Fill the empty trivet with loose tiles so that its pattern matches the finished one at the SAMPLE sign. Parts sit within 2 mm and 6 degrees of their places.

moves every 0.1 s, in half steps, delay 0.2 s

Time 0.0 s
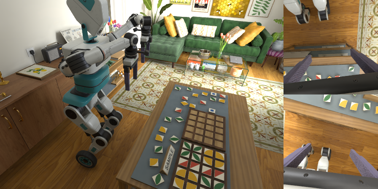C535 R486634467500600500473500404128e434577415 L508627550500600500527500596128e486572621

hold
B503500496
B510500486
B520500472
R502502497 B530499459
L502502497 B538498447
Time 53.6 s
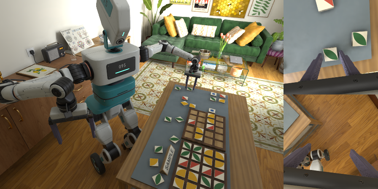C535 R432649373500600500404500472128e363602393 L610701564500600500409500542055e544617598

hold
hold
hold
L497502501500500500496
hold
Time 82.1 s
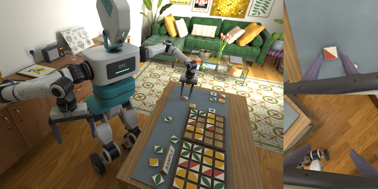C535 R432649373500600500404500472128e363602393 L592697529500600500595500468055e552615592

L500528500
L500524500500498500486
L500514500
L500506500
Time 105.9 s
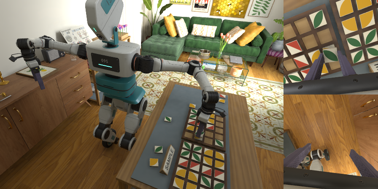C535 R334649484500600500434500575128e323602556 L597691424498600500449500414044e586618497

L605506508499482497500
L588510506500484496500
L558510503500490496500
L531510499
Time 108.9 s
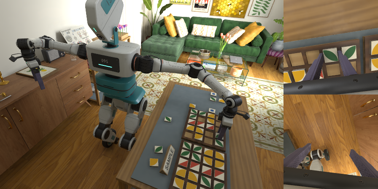C535 R334649484500600500434500575128e323602556 L623698426500600500462500407047e586619490

L492456498500498500508
L472460493500496500500
L443474487502494501500
L410486477502492501500
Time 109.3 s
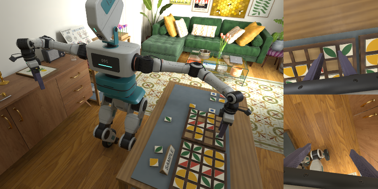C535 R334649484500600500434500575128e323602556 L619690424500600500464500407055e586618492

L386494471500490500500e500502509
L375500469500488500500e499508502
L372502467501486503500e500504484
L370500466501488503500e500500470
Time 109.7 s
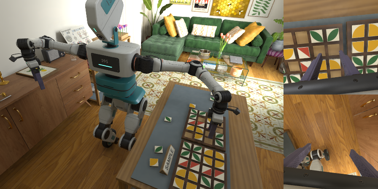C535 R334649484500600500434500575128e323602556 L594688418501600500472500404055e586618494

L369502468501488503500e500498463
L369504468501488503500e498498451
L370504466499488502500
L370510466499488502500
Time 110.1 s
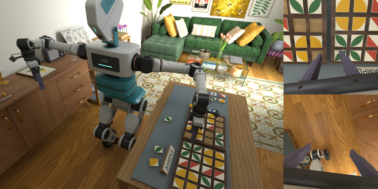C535 R334649484500600500434500575128e323602556 L570689412501600500480500402055e586617485

L372514467501488503500
L375516469501488503500
L384516470499488502500
L411516478499490502500
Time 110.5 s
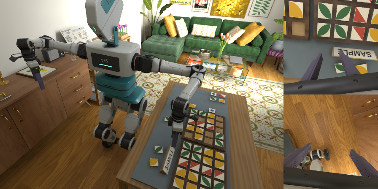C535 R334649484500600500434500575128e323602556 L542691405501600500489500401055e583613467

L443516487
L473514494
L493512496
L499508497
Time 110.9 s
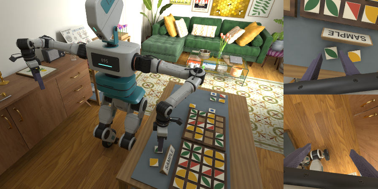C535 R334649484500600500434500575128e323602556 L528695401500600500493500400055e578612455

hold
L500500500500498500500
hold
hold
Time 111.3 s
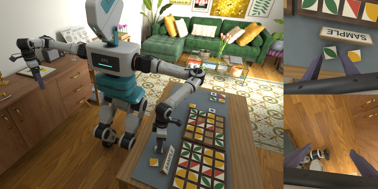C535 R334649484500600500434500575128e323602556 L528696401500600500494500400055e578612455

L502514501
L501526503
L501528503500502500500
L500524500500502500486
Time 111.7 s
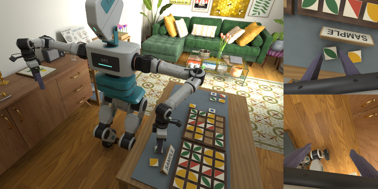C535 R334649484500600500434500575128e323602556 L528699401500600500494500400055e578612454

L500516500
hold
L500502500
hold
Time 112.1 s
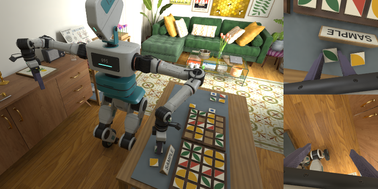C535 R334649484500600500434500575128e323602556 L528702402500600500493500400044e577612454

L500502500500500500496
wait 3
L500492500
L500480500
L501462498
L503452499
L516456504
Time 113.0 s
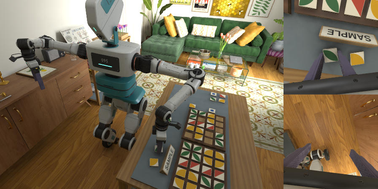C535 R334649484500600500434500575128e323602556 L528699402500600500493500400044e578612455

L535468508500504500500
L566482514500508500500e520514555
L592492520500512500500e525518569
L607498521500512500500e523518577
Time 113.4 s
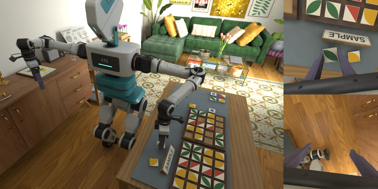C535 R334649484500600500434500575128e323602556 L536691403500600500490500400044e581613463

L614500522501512498500e517516572
L613500524501514498500
L614500525501514498500
L615500523499514497500
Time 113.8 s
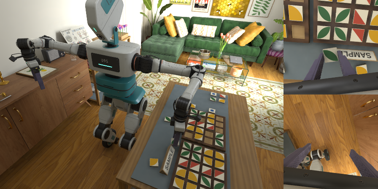C535 R334649484500600500434500575128e323602556 L557690407499600500482500402044e585617479

L613500524499514497500
L613502524500514500500e502504533
L611506523500514500500e501506523
L601510520499512497500e500504512
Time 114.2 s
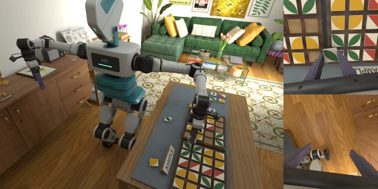C535 R334649484501600500434500575128e323602556 L585690414499600500470500405044e586617488

L584512517499510497500e500504504
L554514510
L528512504499504497500
L511506501
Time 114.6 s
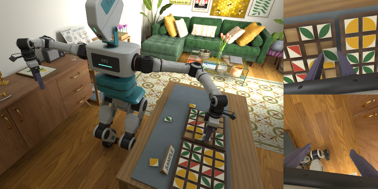C535 R334649484500600500434500575128e323602556 L602693417499600500464500407044e586618490

L502502501
hold
hold
hold
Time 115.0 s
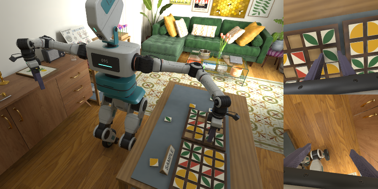C535 R334649484500600500434500575128e323602556 L604694418500600500463500407044e586618490

L498508499
L498516499
L500520500
L500518500
L500514500
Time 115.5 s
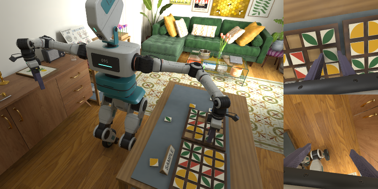C535 R334649484500600500434500575128e323602556 L604696417500600500463500407044e586618490

L500510500
hold
hold
L500500500500498500510
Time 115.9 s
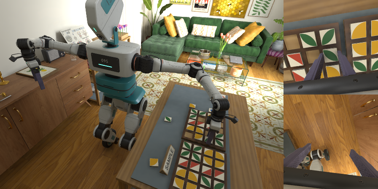C535 R334649484500600500434500575128e323602556 L604699418500600500463500407044e586618489

L500500500500498500503
hold
hold
hold
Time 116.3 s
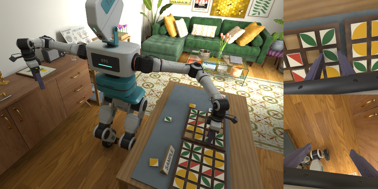C535 R334649484500600500434500575128e323602556 L604699418500600500463500407044e586618489

hold
hold
L500490500
L500480500
L500466500
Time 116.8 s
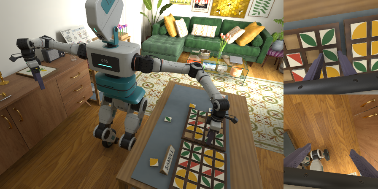C535 R334649484500600500434500575128e323602556 L604699418500600500463500407047e586618489

L495456497500500500508e500502504
L475462488500498500500
L450474479500494500500
L421486465502492501500
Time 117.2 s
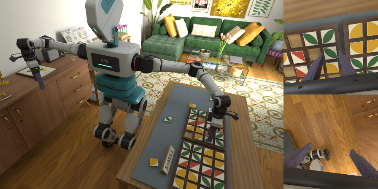C535 R334649484500600500434500575128e323602556 L602690416500600500464500407047e586618490

L399494455502488501500
L389500452500488500500
L388502451500488500500e494498446
L385500452501486503500
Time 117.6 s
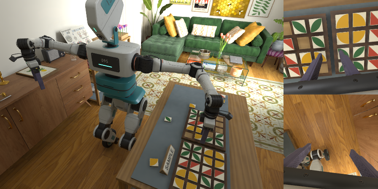C535 R334649484500600500434500575128e323602556 L585688409501600500471500404055e586616482

L386500450501486503500
L388502451499488502500
L388506451499488502500
L387510453500486500500
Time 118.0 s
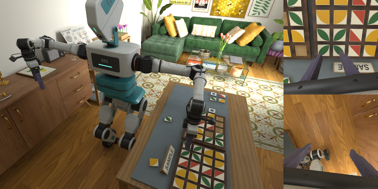C535 R334649484500600500434500575128e323602556 L560689398500600500480501402055e583614467

L388512451500486500500
L391514453499488502500
L399516455499488502500
Re500502500 L425516467499492502500e455490441
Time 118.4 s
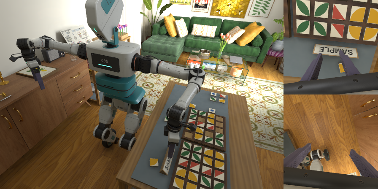C535 R334649484500600500434500575128e323602556 L532691386501600501491501400055e573611447

L450516479499494502500
L476514489
L493512496
L501508498
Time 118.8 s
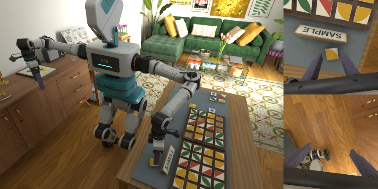C535 R334649484500600500434500575128e323603556 L520695381500600501496501400055e566610438

L500504500
hold
hold
hold
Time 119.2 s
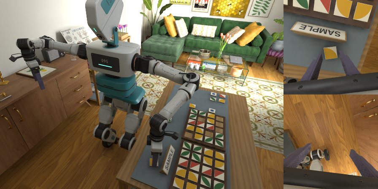C535 R334649484500600500434500575128e323603556 L520696381500600500496500400055e566610438

L500512500
L502526501
L502530501
L500524500500500500486
L500514500
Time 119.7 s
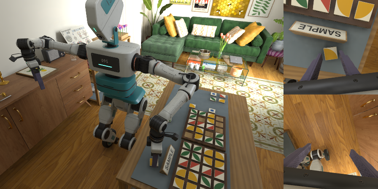C535 R334649484500600500434500575128e323603556 L520700381500600500496500400055e565611437

hold
L500502500
hold
hold
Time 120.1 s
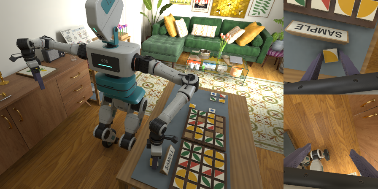C535 R334649484500600500434500575128e323603556 L520702381500600500496500400044e565612437

L500500500500500500496
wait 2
L500492500
L500480500
L500462500
L504452505500504500500
L519456515500518500500
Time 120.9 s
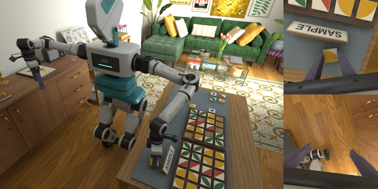C535 R334649484500600500434500575128e323603556 L520699381500600500496500400044e566611438

L536466529500536500500
L556482547500554500500
L572492561500568500500
L579498567500576500500
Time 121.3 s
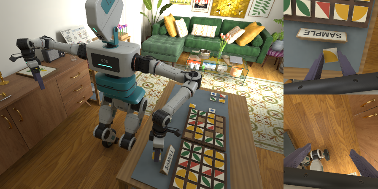C535 R334649484500600500434500575128e323603556 L526691385500600500477500403044e573611447

L581500568503578499500
L581500568501580498500
L581500568501580498500e529520596
L581500568501580498500e521524597
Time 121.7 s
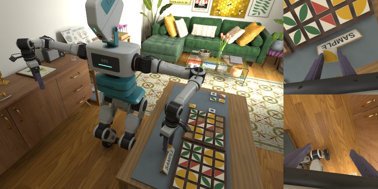C535 R334649484501600500434500575128e323603556 L545690402500600500423500437044e583613467

L579502567502580501500
L581504568502580501500
L579506567501578498500
L572510561501570498500e498500577
